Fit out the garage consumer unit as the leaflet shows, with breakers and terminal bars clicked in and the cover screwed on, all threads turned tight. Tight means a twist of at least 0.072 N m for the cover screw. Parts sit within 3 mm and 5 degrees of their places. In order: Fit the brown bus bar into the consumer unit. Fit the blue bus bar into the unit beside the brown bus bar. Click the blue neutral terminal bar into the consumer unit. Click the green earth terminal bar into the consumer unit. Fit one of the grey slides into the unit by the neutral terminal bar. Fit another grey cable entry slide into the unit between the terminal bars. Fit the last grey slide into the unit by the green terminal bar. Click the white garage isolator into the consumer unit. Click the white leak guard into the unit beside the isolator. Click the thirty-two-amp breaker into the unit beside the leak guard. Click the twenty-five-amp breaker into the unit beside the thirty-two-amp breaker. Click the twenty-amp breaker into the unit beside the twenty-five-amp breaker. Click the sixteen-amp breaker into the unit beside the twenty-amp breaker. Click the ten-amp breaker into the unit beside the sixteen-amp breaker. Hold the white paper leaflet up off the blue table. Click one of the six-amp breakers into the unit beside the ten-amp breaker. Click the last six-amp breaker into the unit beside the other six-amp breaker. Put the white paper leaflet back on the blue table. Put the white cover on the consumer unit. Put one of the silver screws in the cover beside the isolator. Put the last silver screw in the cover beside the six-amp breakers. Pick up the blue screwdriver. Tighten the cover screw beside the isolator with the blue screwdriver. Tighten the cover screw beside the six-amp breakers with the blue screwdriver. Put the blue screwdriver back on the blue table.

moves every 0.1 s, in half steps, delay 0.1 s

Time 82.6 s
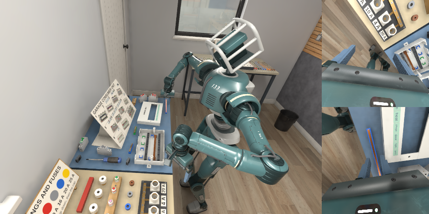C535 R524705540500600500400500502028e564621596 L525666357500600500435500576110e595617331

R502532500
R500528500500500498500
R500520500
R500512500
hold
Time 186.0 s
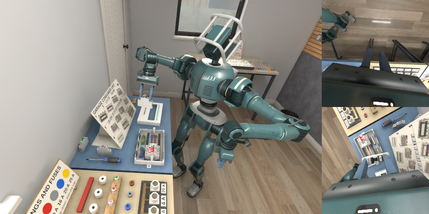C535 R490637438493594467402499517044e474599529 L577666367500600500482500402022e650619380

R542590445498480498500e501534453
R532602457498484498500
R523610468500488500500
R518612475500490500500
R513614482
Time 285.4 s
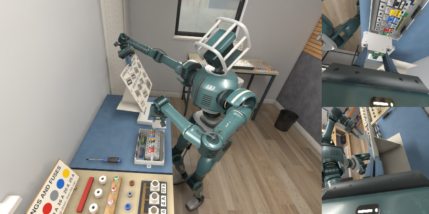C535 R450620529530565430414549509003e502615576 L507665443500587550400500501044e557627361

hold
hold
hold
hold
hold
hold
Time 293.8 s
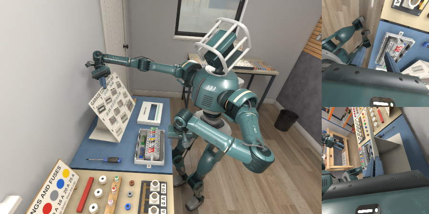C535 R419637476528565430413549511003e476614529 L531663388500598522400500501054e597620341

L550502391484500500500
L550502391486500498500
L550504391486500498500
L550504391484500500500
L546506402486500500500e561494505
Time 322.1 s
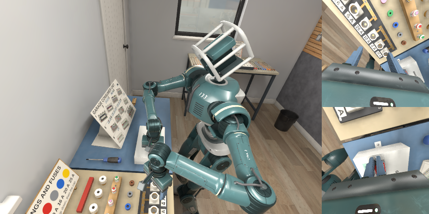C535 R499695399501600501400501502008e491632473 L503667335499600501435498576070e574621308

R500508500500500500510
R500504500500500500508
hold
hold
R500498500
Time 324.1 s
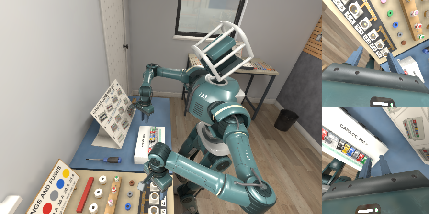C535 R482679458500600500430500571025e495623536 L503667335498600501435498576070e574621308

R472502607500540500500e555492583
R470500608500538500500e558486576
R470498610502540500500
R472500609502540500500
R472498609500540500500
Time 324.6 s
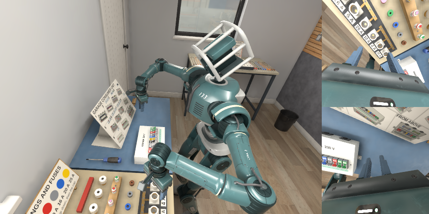C535 R474679489500600500462500592025e511622556 L503667335499600501435498576070e574621308

R472500609500540500500
R470500610500542500500
R470500608500540500500
R470500608502540500500
R472502607502540500500
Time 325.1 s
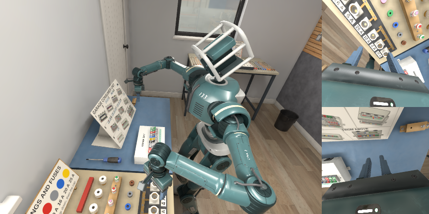C535 R466679519501600499500501600025e525622567 L503667335498600501435498576070e574621308

R472504609500540500500
R472512607500540502500
R471522604502538502500e511496506
R472538597502536500500
R473554589500534500500
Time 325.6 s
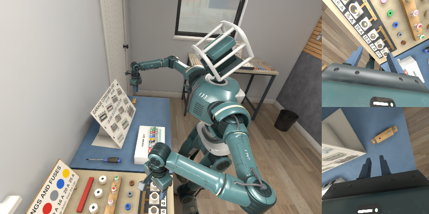C535 R458682549500600500537500593025e530621569 L503667335498600501435498576070e574620308

R482568566500524500500
R490570538500514502500
R495558517
R497540505502502500500
R498520500
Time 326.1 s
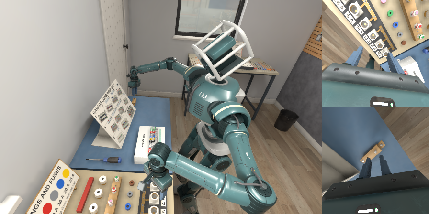C535 R455700562501600500552500586025e527625567 L503667335499600501435498576070e574620308

R500506500
hold
hold
R500514500
R500526500
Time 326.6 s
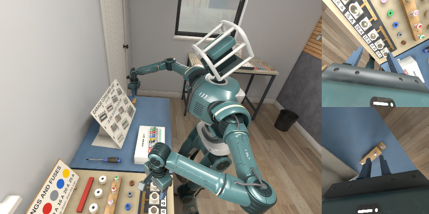C535 R455701562500600501552499585025e526626567 L503667335499600501435498576070e574620308

R500530500
R498528500
R500520500
R500510500
R500504500
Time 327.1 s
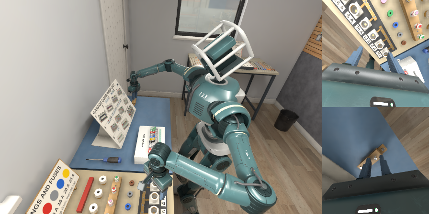C535 R455708562501600501552499586025e525628566 L503667335499600501435498576070e574620308

hold
hold
R500500500500502502475
hold
R500500500500500500500
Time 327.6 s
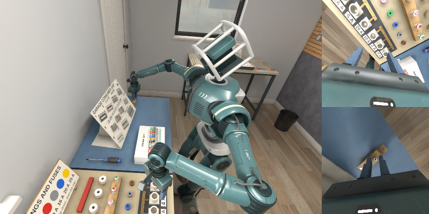C535 R455708562500600501553500585009e525628566 L503667335499600501435498576070e574620308

hold
R500500500
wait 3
R500486500
R502470500
R505450493500496500500
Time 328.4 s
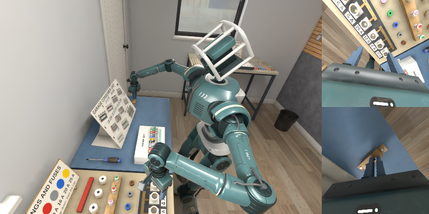C535 R455706562500600501552499585008e526627567 L503667335499600501435498576070e574620308

R509434480500488500500
R520430457500474500500
R528436435500462500500
R536452420500452498500
R539470411500448498500
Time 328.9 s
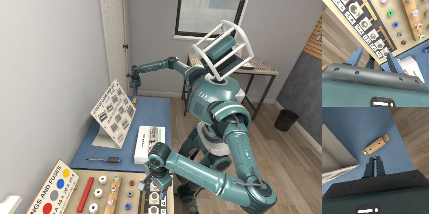C535 R460689551499600501532499595008e532623570 L503667335499600501435498576070e574620308

R541484409500446498500
R541492409500446500500
R541498409500446500500e487496496
R539500409500446498500e481494493
R538500407498444498500
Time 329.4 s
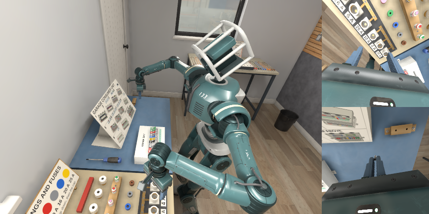C535 R472686523499600501475499597008e530622569 L503667335499600501435498576070e574620308

R540502407500446498500
R540502407500446500500
R540502407500446500500
R541502409500446498500
R540500407500446498500
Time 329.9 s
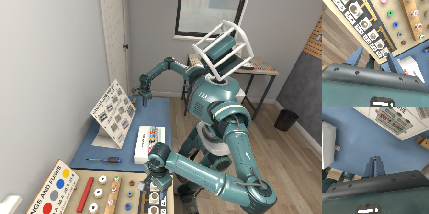C535 R482686500500600501433499575008e519624563 L503667335499600501435498576070e574620308

R540500407500446498500
R540502407500444500500e437506447
R538504407498446500500e435500435
R539504409498448500500e438504429
R534506420500454498500
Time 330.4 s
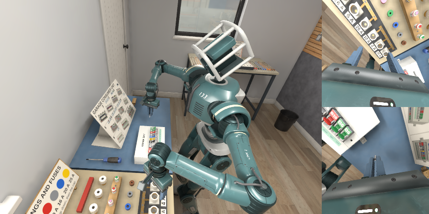C535 R495687471500600501403500526008e502626546 L503667335499600501435498576070e574621308

R528508433500460498500
R519512455500472500500
R514512472498482500500
R506508487
hold
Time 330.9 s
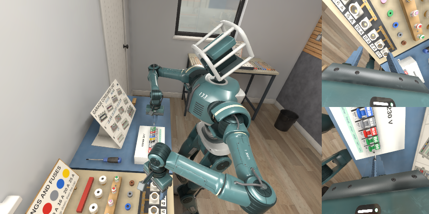C535 R500689460500600500400500502008e495628535 L503667335499600501435498576070e574620308

R500500500500500500500
hold
R500500500
R500508500
R502514500
R502514500
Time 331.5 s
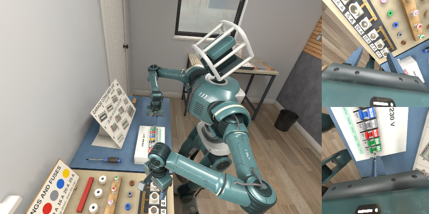C535 R500691460500600500400500502008e495629535 L503667335499600501435498576070e574620308

R500510500
R500512500
R500516500
hold
R500504500
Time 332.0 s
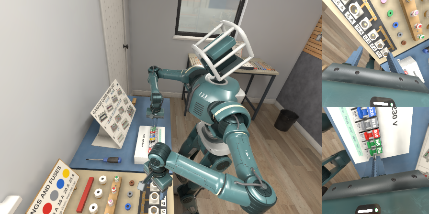C535 R500694460500600500400500502008e495631534 L503667335499600501435498576070e574620308

hold
R500500500
R500500500 L498498502500500500477
R500506500 L488490512500504500500
R500514500 L472480527498510502500
R500514500500500498500 L450480546497516505500
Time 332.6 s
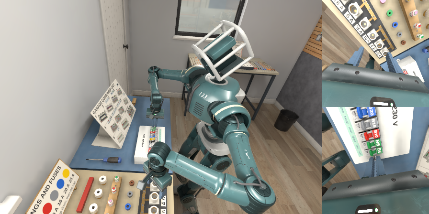C535 R500695460500600500400500502008e495632534 L501665337498600501436498577056e570620309

R500508500500500498510 L434486561497520505500
R498504500500500500508 L424490570497522505500
R500498500 L419492577497524505500
R500484500 L417494578497526507500
R498468500 L417498578497526507500
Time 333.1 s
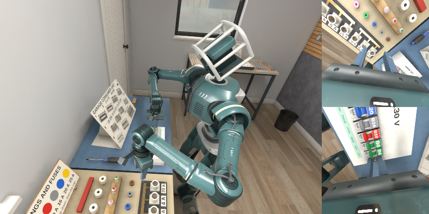C535 R501696460501600500400501502016e495632534 L481662355494600498453499589047e544621318

R499448504 L417498578497526507500
R496428513 L415498580497526507500e419492563
R488412528 L415500580497526509500e425488566
R481406545 L415504580497526509500
R474418567 L417516578499526508500
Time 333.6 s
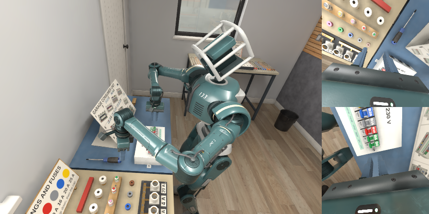C535 R498677464500600500400501502016e498621541 L458662377488599498477499597047e522619336

R466436584 L420530575499524508500
R460456597 L426552570499522506500
R457476602 L436572558501520506500
R455488604 L450590544501514506500
R457496604e568498550 L464600530501510504500
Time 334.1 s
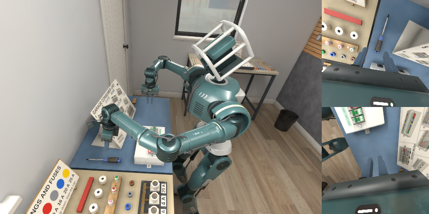C535 R486664492501600499400501502016e516618560 L437678396482598500499500600047e510626356

R456502606e563498541 L477596520500506502500
R455504604e553500530 L487584508500504502500
R463506591 L494562501
R469508576 L498540500
R476512554 L500522500
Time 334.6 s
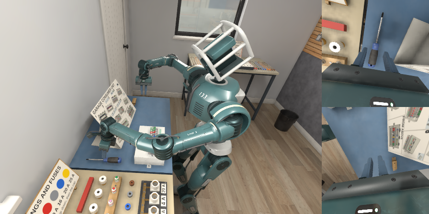C535 R476665516501600500400501502016e530618569 L433697399481598501503499600047e509635363

R485512533
R494508515502500500500
hold
R500500498
hold
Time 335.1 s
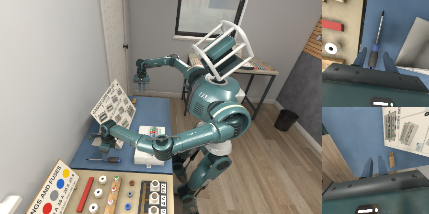C535 R473667523501600500400501502016e531619569 L433698399481598501502499600047e509635363

hold
hold
L500522502
L500544502
L502552502
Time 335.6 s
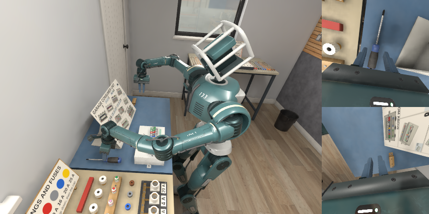C535 R473667523501600501400501502016e531619569 L433705399481598501502499600047e509638364

L500544502
L500532502
L500518500
L500508500
hold
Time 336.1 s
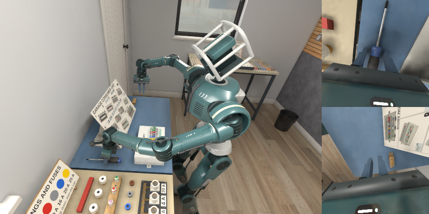C535 R473667523501600501400501502016e531619569 L434711400481598501502500600047e510641367

hold
L500500500500498500460
L500500500500500500460
L500500500500500500460
L500500500500500500464
hold
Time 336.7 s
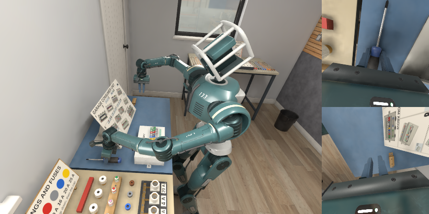C535 R473667523501600501400501502016e531619569 L434711400481598501502500600027e510641367

hold
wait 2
R500478498500498500534 L500486500
R501454494500496502500 L502468500
R504432483501490504500 L504444499500498500500
R505420467499480506500 L506426499500496500500
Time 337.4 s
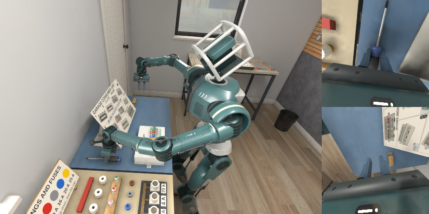C535 R473658521499600501400499498035e530617569 L434704400481598501501500600027e509638364

R506422445500466510500 L510406502500492500500
R507436426498456512500 L517398505500484500500
R509452412496448515500 L528396508500476500500
R510468405495442517500e464480475 L536398511502468500500
R511482401490442516500 L549410515502456500500
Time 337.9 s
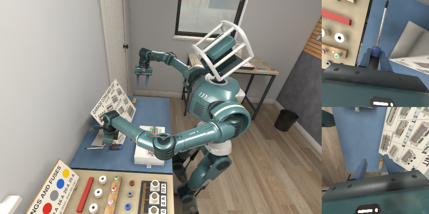C535 R475642500487599494411486456050e520612563 L440677402481598498483499599027e510625357

R513490399488442514500 L559426517502446498500
R513496399488440514500 L566446522503440493500
R513498399486440512500 L571464526508438487500
R514500397483440511500 L573482527519440477500
R516500396483442509500e462500465 L569492530530442469500
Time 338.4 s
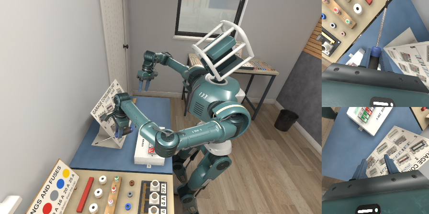C535 R479640474483596476446471421050e509612554 L456663407490599495438498579027e511620354

R518498394483440507500 L568500532538444468500
R516498396481442505500 L564500533540444470500
R519500400480442503500 L562500535543446475500
R520500404482444501500 L560500537546446481500
R518510418486456500500 L558498536548444485500e554564441
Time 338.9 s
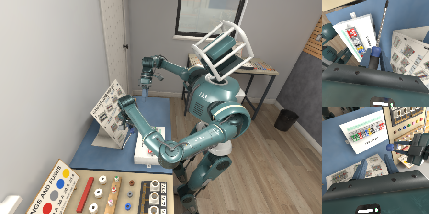C535 R484640446499589454497454411050e497615539 L474663417509594532406497535027e518631343

R513522437490470500500 L554496534547446489500e564564440
R508528458494486499500 L547494531543452493500e564548444
R505526477 L538494526536460498500
R503516491 L529496518526470500500
L518496511518482501500
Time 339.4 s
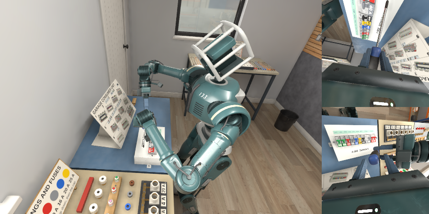C535 R487646433509585449513448415050e493620532 L487661425491574566401498490027e534643329

L509498507510492500500
R498500500
hold
hold
R507514495502500502500
